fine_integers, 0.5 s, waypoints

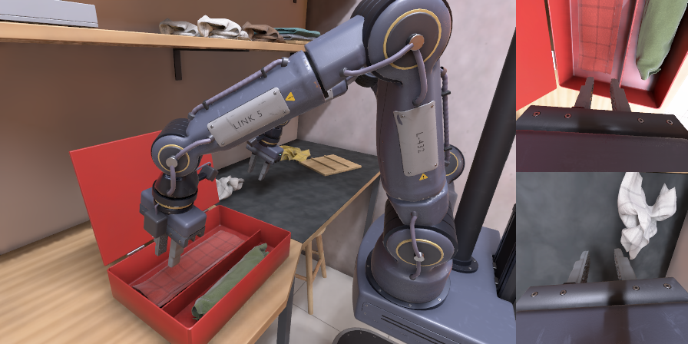R 562 -23 97, 32 0 -95, 95 -1 32, 38. L 431 460 127, 26 0 -97, -97 0 -26, 26. Base. Camera 56 736 471, 51 -77 -38, -83 -56 2
56230,-2323,9657,20521,20343,3353,3828,43119,45981,12663,-20770,20859,-2732,2571,0,0,0

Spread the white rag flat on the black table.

65671,-9473,6152,20434,20291,3454,4328,43134,45950,12667,-20773,20862,-2731,2571,0,11,1
